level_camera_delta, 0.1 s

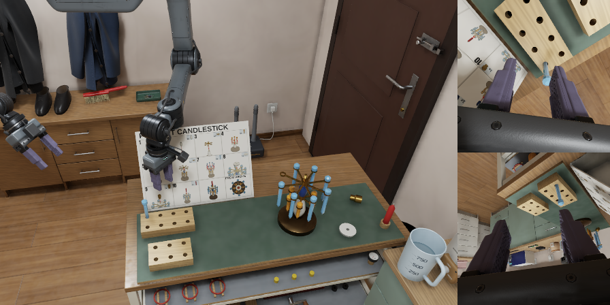R -545 717 853, 58 79 -20, 32 0 95, 60. L -200 798 840, 1 100 -2, -57 -1 -82, 42. Base. Camera 1016, 1 63 78, 100 -2 0

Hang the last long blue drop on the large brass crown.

R500500500 L446506503500503502500 B500500500
